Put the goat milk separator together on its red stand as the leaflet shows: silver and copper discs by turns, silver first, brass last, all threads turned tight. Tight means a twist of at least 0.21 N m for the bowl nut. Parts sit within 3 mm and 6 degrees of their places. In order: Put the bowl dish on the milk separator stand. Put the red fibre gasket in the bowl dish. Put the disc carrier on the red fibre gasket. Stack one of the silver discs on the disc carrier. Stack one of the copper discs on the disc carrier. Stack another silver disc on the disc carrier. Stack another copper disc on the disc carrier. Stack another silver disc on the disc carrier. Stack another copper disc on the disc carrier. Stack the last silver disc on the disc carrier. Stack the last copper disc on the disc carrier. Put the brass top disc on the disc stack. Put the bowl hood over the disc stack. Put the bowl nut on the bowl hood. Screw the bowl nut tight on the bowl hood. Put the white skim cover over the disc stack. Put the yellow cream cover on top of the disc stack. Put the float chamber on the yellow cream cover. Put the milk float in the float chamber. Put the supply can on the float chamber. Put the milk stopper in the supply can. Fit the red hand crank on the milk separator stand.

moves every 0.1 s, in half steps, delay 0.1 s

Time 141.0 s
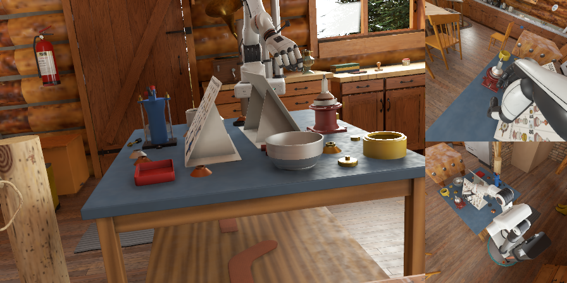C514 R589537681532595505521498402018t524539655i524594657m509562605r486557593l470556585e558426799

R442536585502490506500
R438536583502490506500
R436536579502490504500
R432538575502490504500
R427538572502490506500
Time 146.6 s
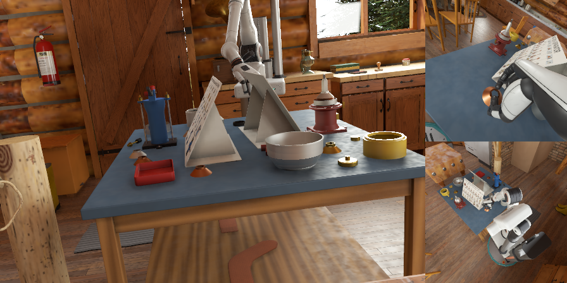C514 R555563717518598509536502407012t525542655i525587657m509564590r486561581l469559573e551424807

R576446442498508498500m500500499l500500499
R573450436498508498500
R571452430498510498500
R571454428498510498500
R568454425498508498500
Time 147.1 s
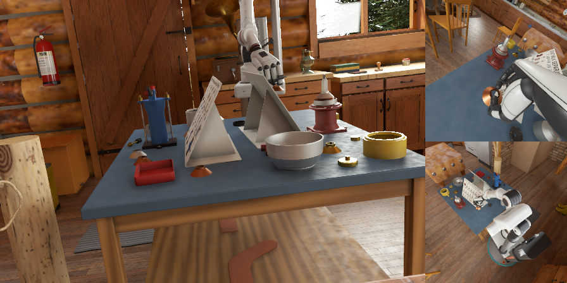C514 R576550699519598507528501404012t525542655i525587657m509564589r486561580l468559572e557424806

R564454421498508498500
R556454418498510498500
R552456416496510498500
R547456412496508498500
R543454408498508500500
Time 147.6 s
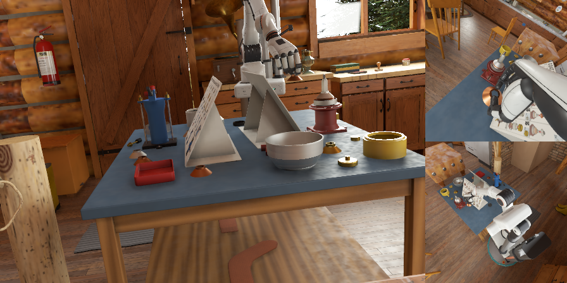C514 R592538676520598505520501402012t525542655i525587656m509564589r486561580l468559572e561428795

R537456407498508500500
R535458405496510498500
R531462403496510498500
R529470402496508500500
R524486398496508500500
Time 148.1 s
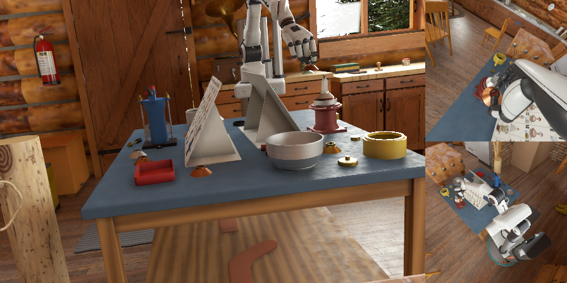C514 R602528652520598504513501401012t525542655i525587656m509564589r486561580l468559572e565436781

R520500398496508498500
R512512417498508498500
R506514441496506500500
R500510468496504500500
R497504484
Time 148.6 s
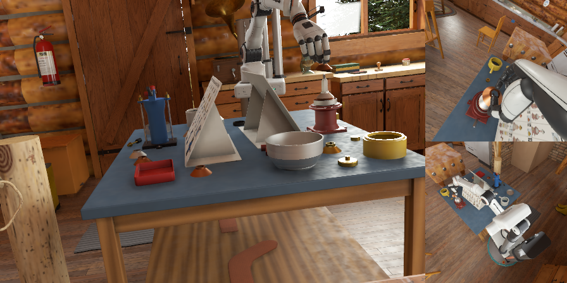C514 R608528627520598502506501400012t525542655i525587656m509564589r486561580l468559572e570455760

R496502494i501495498
Rt500504499i500497499
Rt500503499m500499503r500499502l501499502
Rm500499504r500499503l501499503
Rm500499504r500499503l501499503
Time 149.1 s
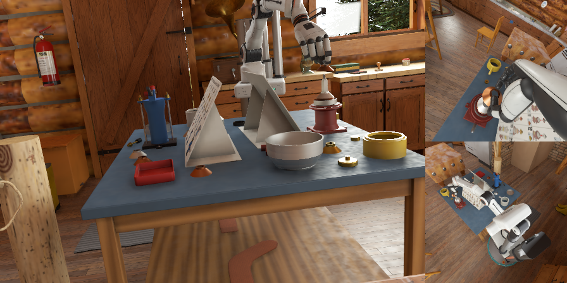C514 R608529626520598501506500400012t525542655i525587657m509563591r486560581l469559573e570455760

Rr500499502l501499502
hold
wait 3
R496496502
hold
hold
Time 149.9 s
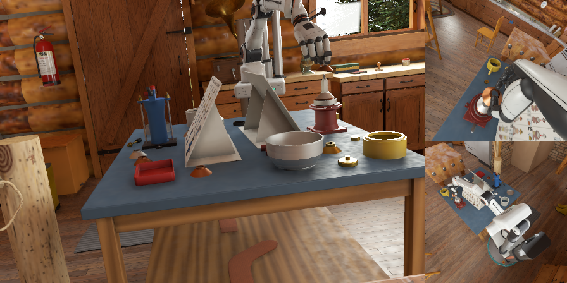C514 R607529626520598501506500400011t525542655i525587657m509563594r486559584l469557576e570455760

hold
R496518502498500496500
R492540503
R492554503498500496500m500500501r500500501
R498548500t500504498i501496498r500501500
R498540502m500500498r500501498l500501499
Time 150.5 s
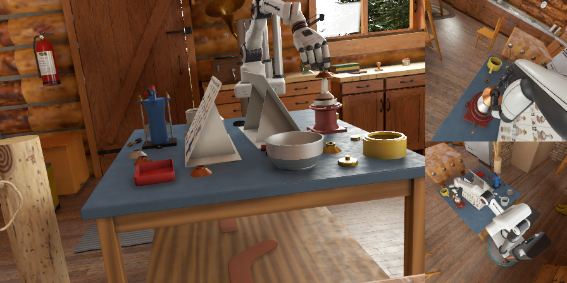C514 R607538626522598500506499400011t525542655i525587657m509563594r486559584l469557576e569456759

R498532502m500501497l500501498
R498538502t500503499i500497499
R498548502m500500501l501500500
R498544502m500499502r500500501l501499501
R498530502m500499502l501499502
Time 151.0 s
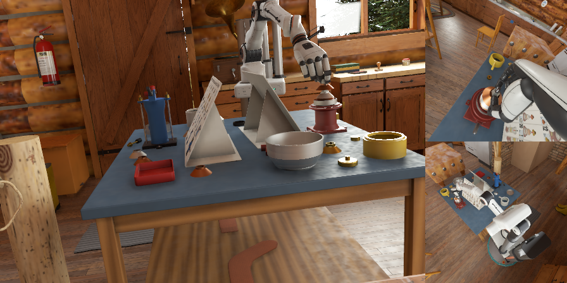C514 R607550626522598500506499400012t524542655i525587657m509563593r486560582l469558574e570459757

R498512502
hold
Rm500500501r499499501
hold
Rt500502499i500498499
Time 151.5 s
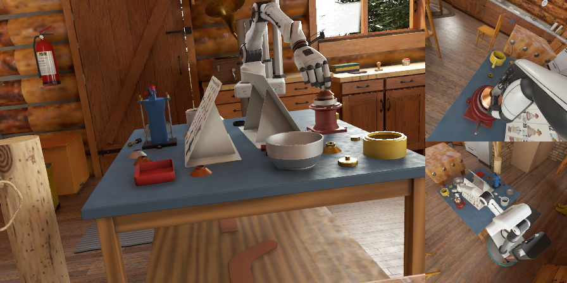C514 R607553626522597500506498400011t524542655i525587657m509562594r486559584l470557576e570460756

Rt500501500i500499500r500501500
Rt500499500i500501500m500500499r501501499
Rt500498500i500502500
Rt500497500i500503500
Rt500499500i499504500m500499505r500498504l500499502
Rt500501500m500499508r499498506
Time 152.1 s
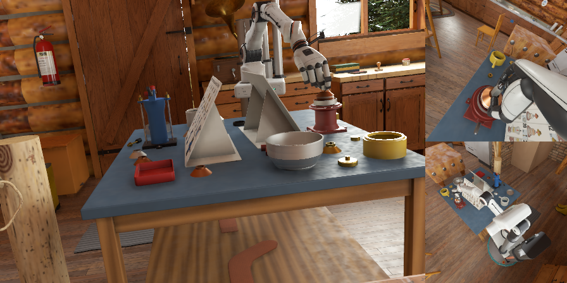C514 R607553626522597500506498400015t524540655i525590657m509562594r486560584l470557576e570460756

Rm500500508r499498507l500499502
Rm500501505r500498504l500500502
Rm500500503r500500503l501500502
Rr500500503l501500502
Rm500500502l500500502
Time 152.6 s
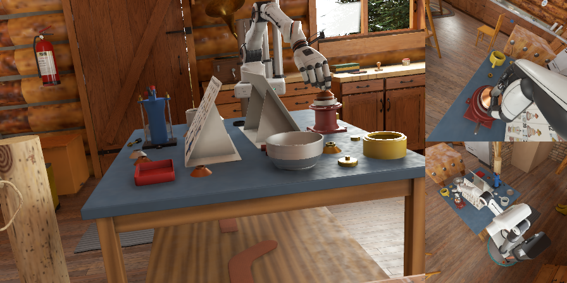C514 R607553626522597500506498400014t524541655i524592657m509562604r486557592l470556580e570460756

Rr500500501l500500502
R498494502l500500503
R498474504
R498448504
R498418502l501499501
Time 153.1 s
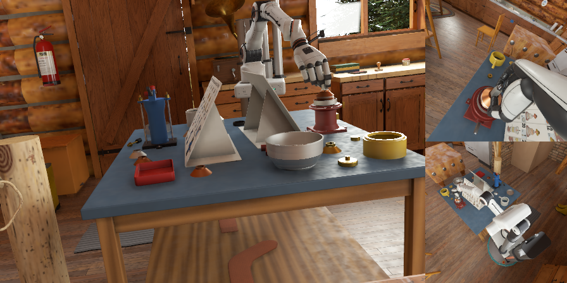C514 R607550626522597500506498400014t524541655i524592657m509562606r486557594l469556584e570459757

R494404506t500498500i500501499
R472418528500502500500
R448442550500506498500i500501500
R431464567502508496500
R425478572504510496500
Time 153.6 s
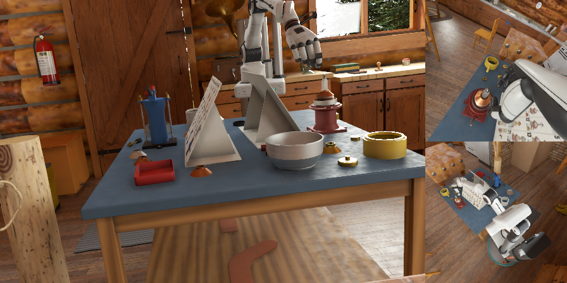C514 R598529635524597498502497400017t524539655i524594657m509562606r486557594l470555585e565444770

R417484575504510498500
R417484571502508498500
R415484569502510498500
R409486567504510496500
R407486563504510496500
